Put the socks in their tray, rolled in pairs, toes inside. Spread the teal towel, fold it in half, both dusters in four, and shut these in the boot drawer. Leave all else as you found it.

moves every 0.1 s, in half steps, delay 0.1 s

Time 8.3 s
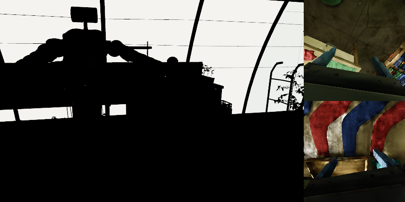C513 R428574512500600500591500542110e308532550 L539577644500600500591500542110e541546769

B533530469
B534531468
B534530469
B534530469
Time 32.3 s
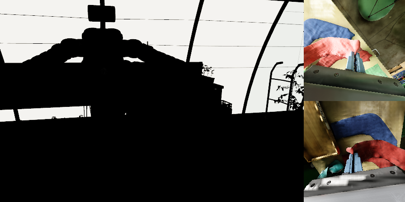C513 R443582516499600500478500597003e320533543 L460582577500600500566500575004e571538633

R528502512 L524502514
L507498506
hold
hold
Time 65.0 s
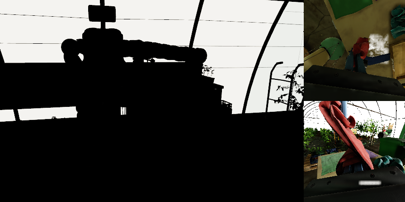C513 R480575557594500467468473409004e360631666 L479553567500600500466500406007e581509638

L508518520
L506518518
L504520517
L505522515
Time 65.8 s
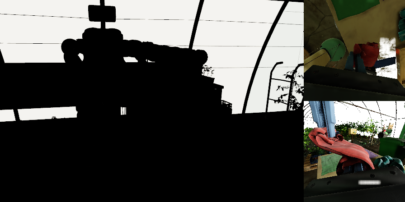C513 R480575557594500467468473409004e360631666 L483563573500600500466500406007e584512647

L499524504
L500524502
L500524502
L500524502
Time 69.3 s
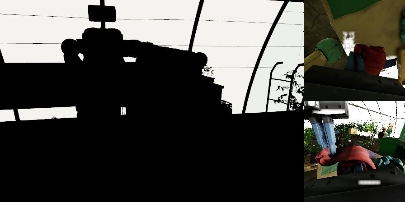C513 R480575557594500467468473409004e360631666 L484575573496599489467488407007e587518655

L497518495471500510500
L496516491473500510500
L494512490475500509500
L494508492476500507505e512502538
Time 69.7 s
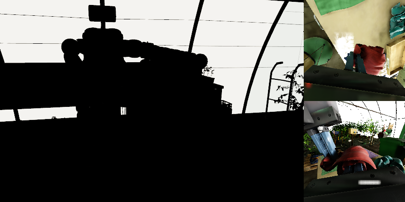C513 R480575557594500467468473409004e360631666 L483578572489595471468469410007e589520663

L497506497485500505500
L498502502493500503511
L499500504
L499498506500500500510
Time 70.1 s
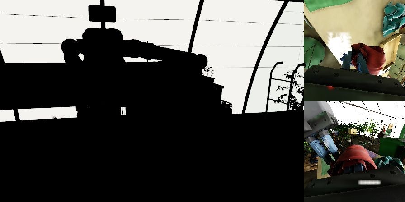C513 R480575557594500467468474409004e360631666 L483580571486591460470458415018e590520668

L498498508
L500498510500500500506
L504496517
L509492525500500500506
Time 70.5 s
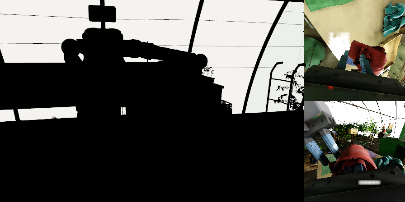C513 R480575557594500467468474409004e360631666 L483580573486591460470458415034e591519670

L512488527
L515484524500500500510
L513474515
L509464506500500498510
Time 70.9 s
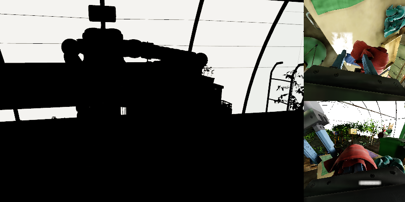C513 R480575557594500467468474409004e360631666 L487578578485591460470458415050e592516677

L506454499
L505446495500500500510
L504448493
L502454492500500500508
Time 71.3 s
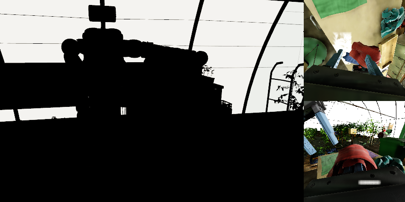C513 R480575557594500467468474409004e360631666 L489568577486591460470458415070e593513678

L501464486
L497472479500500500508
L493478468
L488482460500500500509
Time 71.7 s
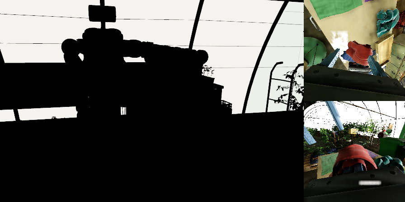C513 R480575557594500467468474409004e360631666 L489562574486591460470458415086e593512675

L484488451
L483490449e487504448
L489494467
hold
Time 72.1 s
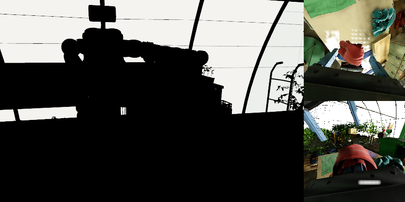C513 R480575557594500467468474409004e360631666 L487560564486591461470458414095e591513666

hold
hold
L498496502
hold
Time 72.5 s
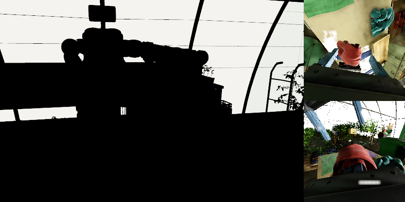C513 R480575557594500467468473409004e360631666 L487560563486591460470458415095e590513664

L496498499
L496498499
hold
hold
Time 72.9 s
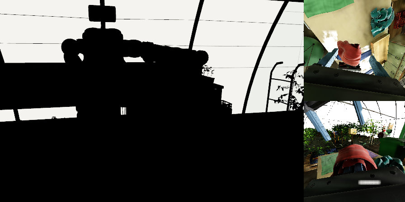C513 R480575557594500467468474409004e360631666 L486560562486591461470458414095e590513664

hold
hold
hold
hold
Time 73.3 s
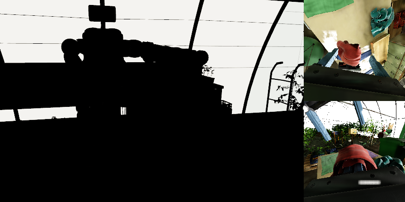C513 R480575557594500467468474409004e360631666 L486560562486591460470458414095e590513664

hold
hold
hold
hold
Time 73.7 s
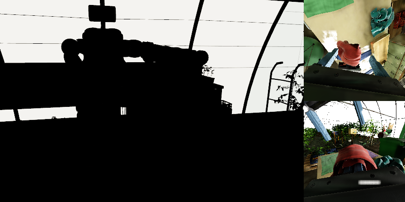C513 R480575557594500467468474409004e360631666 L486560562486591460470458414095e590513664

hold
hold
hold
hold
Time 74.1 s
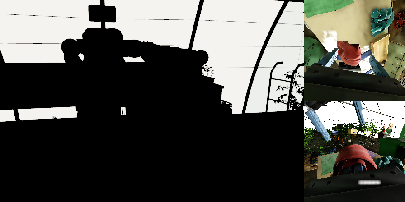C513 R480575557594500467468474409004e360631666 L486560562486591460470458414095e590513664

hold
hold
hold
hold
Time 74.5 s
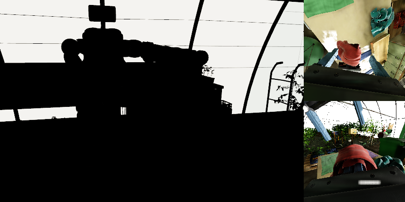C513 R480575557594500467468474409004e360631666 L486560562486591460470458414095e590513664

hold
L493510496494500501500
L490524490489500502500
L489532485489500504500
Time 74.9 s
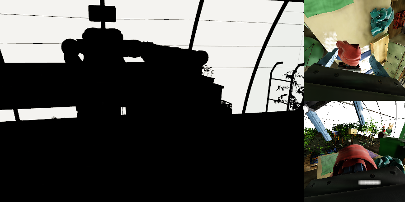C513 R480575557594500467468474409004e360631666 L486562562485590458470456416095e590514664

L491530486488500506500
L491528486487500505500
L490526488487500503500
L490524488491500502500
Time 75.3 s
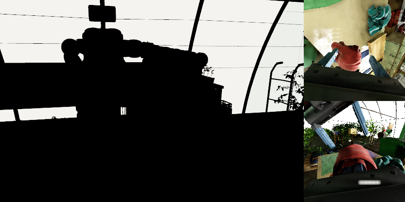C513 R480575557594500467468474409004e360631666 L485568558482586451471448419095e590517665

L490524488496500501497
L490522488
L492520488498500502496
L494520488
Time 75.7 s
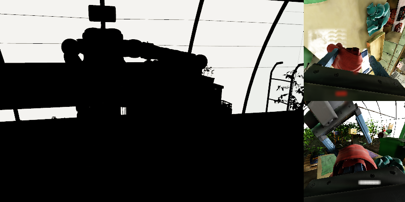C513 R480575557594500467468474409004e360631666 L483573555481583448472445422094e589521664

L494518488496500499500
L492516488
L492514488498500502500
hold
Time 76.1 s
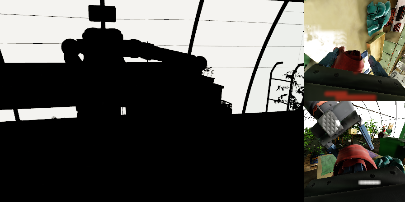C513 R480575557594500467468474409004e360631666 L482578552481582446472443423091e588524662

L496500499
hold
L498498502
hold
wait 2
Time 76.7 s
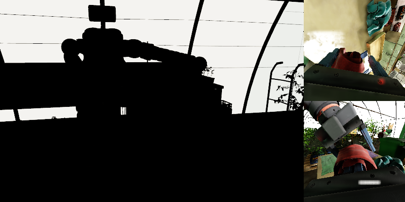C513 R480575557594500467468474409004e360631666 L482579551480582446473443423091e588525662

hold
L497496503
hold
hold
L498498502
hold
hold
L498496502500500500496
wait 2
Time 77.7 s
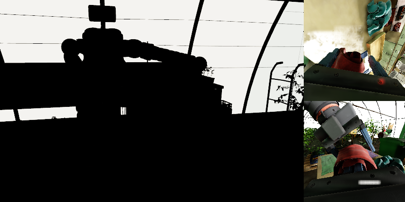C513 R480575557594500467468474409004e360631666 L482579552480582446473443423091e588525662

L498498502500500498496
hold
L498498502500500500496
hold
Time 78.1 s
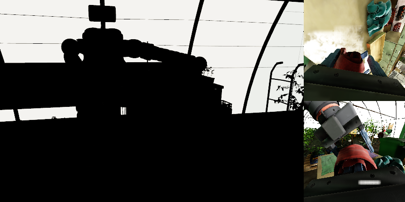C513 R480575557594500467468474409004e360631666 L482579552481582446472443423080e588525662

L498496502498500500496
hold
L498496502500500500496
hold
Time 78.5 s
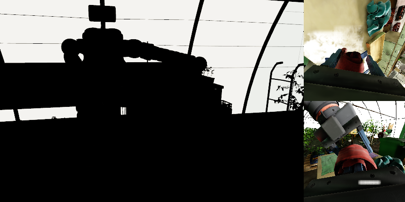C513 R480575557594500467468474409004e360631666 L482579552481582446472442423076e588525662

L498498502500500500496
hold
L498496502500500500496
L496496501
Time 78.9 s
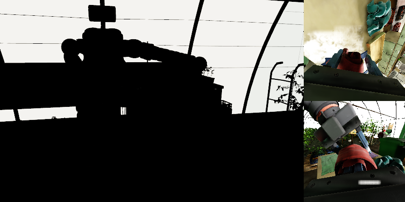C513 R480575557594500467468474409004e360631666 L482579552481582446473443423068e588525662

L496496501500500500496
hold
L498496502500500500496
hold
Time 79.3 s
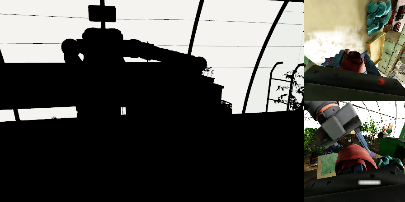C513 R480575557594500467468474409004e360631666 L482579551480582446473443423056e588525662

R497498503502500500500 L498498502500500500496
hold
L498496502498500498496
R498496502
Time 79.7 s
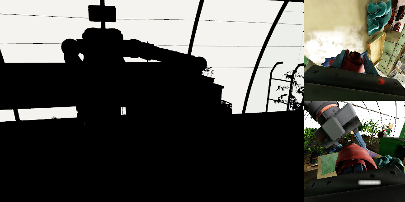C513 R480575557594500467468474409004e360631666 L482579552480582446472443423049e588525662

L496496501500500500496
hold
L498496500500498500496
hold
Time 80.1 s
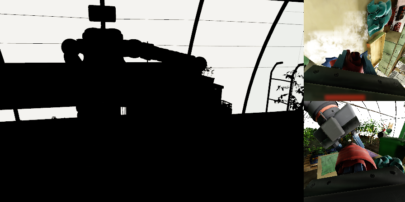C513 R479575557594500467468474409004e360631666 L482579552481582446472443423045e588525662

L496494499500500500496
Le502494498
L496496501498500500496
L496496501
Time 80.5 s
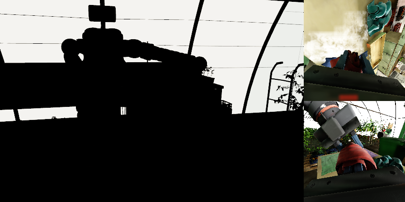C513 R479575557594500467468474409004e360631666 L482579552481582446472443423036e588524662

L494496501500500502496
hold
L496496501500500500496
hold
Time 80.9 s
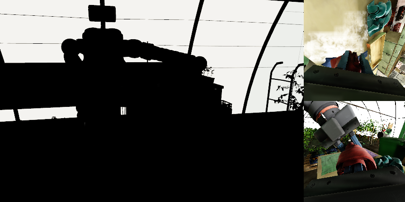C513 R479575557594500467468474409004e360631666 L482580552481582446472443423033e588524662

L494494501500500500496
hold
L494496501498500502496
hold
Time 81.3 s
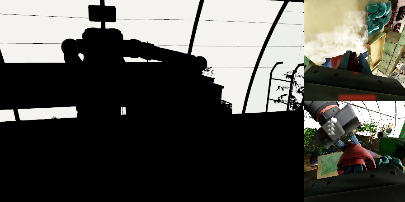C513 R479575557594500467468474409004e360631666 L482579552481582446472443423026e588524662

L493496503500500502496
hold
L494496501500500500496
hold
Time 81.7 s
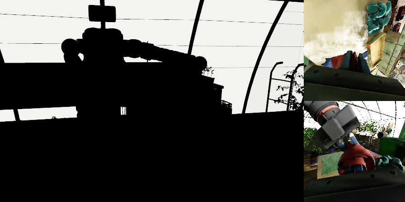C513 R479575557594500467468474409004e360631666 L483579552481582446473443423024e588524662

L492494500498500500496
hold
L493496503500500502496
L493496503
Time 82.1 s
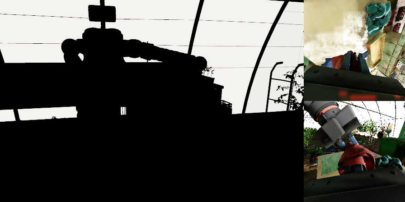C513 R479575557594500466468474409004e360631667 L483579551482582446472443423021e588524662

hold
hold
L492494500498500500496
hold
L491494502500502502506
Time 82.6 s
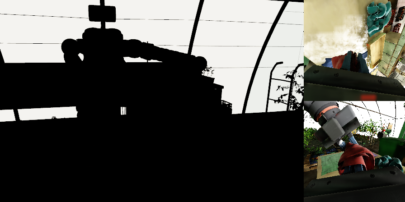C513 R479575557594500466468474409004e360631667 L483580552482582446472443422019e588524662

hold
L494494501498500502506
hold
L491496502498500500506
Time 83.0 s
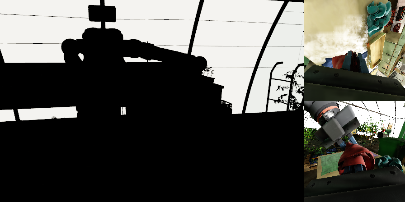C513 R479575557594500466467474409004e360631667 L483579552481582446473443423018e588524662

R503500503
L492494500500500502506
L492494500
hold
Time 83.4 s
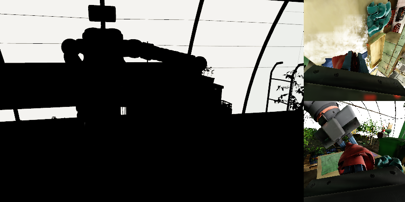C513 R479575557594500466467474409004e360631667 L483580551482582446473443422017e588524662

L491494502498502500506
hold
L491494502500500502500
L491494502500500502500
hold
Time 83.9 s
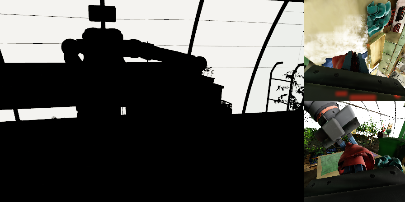C513 R479575557594500466467474409004e360631667 L483580552482582446473443422017e588524662

hold
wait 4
R503500503500498500510
R503500503500498500503
R503500503502498500505
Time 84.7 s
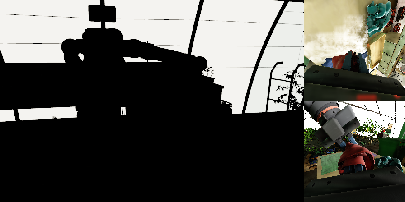C513 R479575557594500467468473409012e360631666 L483579551482582446472443423016e588524662

R502498502 L493496503500500502506
R501498504502500500507 L494496501500500502506
hold
R498498502 L493496503498500500506
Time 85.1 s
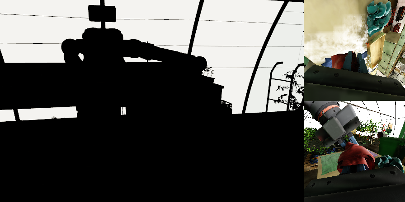C513 R479575557594500466468474409012e360631667 L482579551481582446473443422015e588524662

R497498503
R495498503 L493496503500500500506
R495498505
R493498505
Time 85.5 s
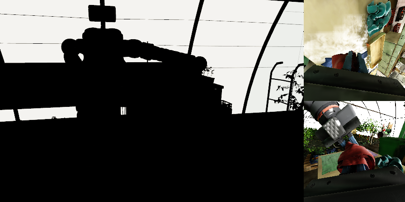C513 R478575557594500466468474409012e359631667 L482579552481582446473443422015e588524662

R490498506 L498496502498500500506
R488496506
R487496505 L498498502500500500506
R482498506
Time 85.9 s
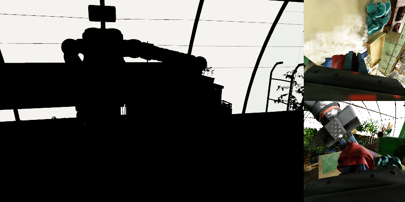C513 R476575558594500467468474409012e358631668 L482579552481582446472443423014e588524662

R480498508 L498498500500500500506
R477496509
R477496509 L500496500500500500506
R482498508 L500496502
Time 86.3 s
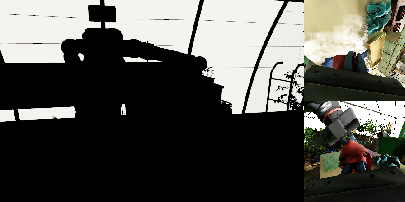C513 R473575559594500467468474409013e356631669 L482579552481582446473443423013e588524662

R489498504
hold
hold
hold
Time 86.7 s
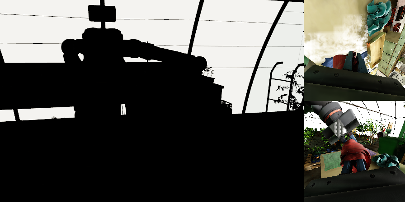C513 R472575560594500467468474409013e354632670 L482579552481582446473443423013e588524662

hold
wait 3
R493498505
R487498505
R480496508
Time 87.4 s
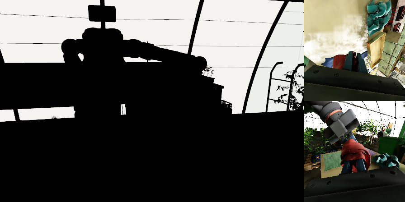C513 R471575560594500467468474409013e354632670 L482579552481582446473443423013e588524662

R477496509
R475496511
R473496510
R466496515494500501500
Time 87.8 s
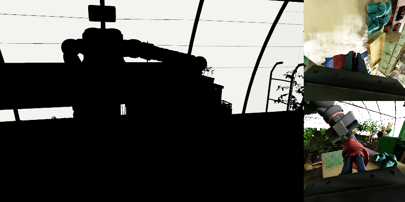C513 R466575562594500467468474409013e350632672 L482579552481582446473443423013e588524662

R461494518489500502500
R455492517489500504500
R454490512489498504500 L498498502500498500500
R458490503483496511500 L498498500504492499500
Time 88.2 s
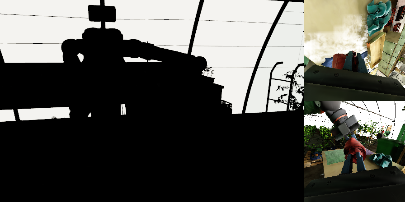C513 R457574565594500467469466411013e339632674 L482579552481582446473443422013e588524662

R462494494478494517503 L498496498508486500500
R466492488474492523500 L499494496513482499500
R466492486476492523500 L501492494513480499500
R469492485476492523500 L500490492513480499500
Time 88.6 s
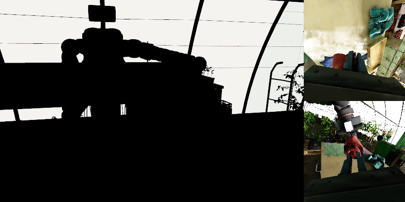C513 R451573563595508471478450416016e329631665 L482579551487586450481448416013e586525658

R469492483474492523500 L500488490512480501500
R469490481475492521500 L499486487512480501500
R470490477475492521503 L497486485513480499506
R471490475474492523500 L498486481513480499500
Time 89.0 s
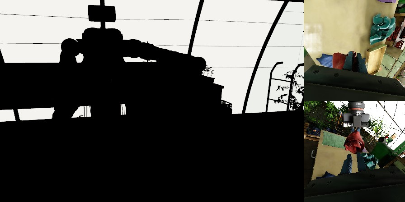C513 R445572559595518474492433426016e318628651 L483577548493590457494456410013e584525652

R471490475476492523505 L499486479513482499500
R471492473476492523500 L499486479513482499500e483494457
R471492473477492521500 L496486481512480501500e481494457
R469492473475492521500 L497486479512480501500
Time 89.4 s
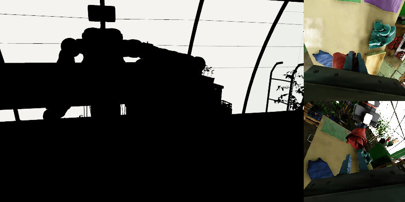C513 R438571552592531475511420441021e305621633 L483575542500594466508466406012e580524641

R467492472474492523503 L497488479513482499500
R468494470476494523500 L497490479513482499506
R468496470477494521500 L495490478511480498500
R465498472474492523500 L495492478510480500500
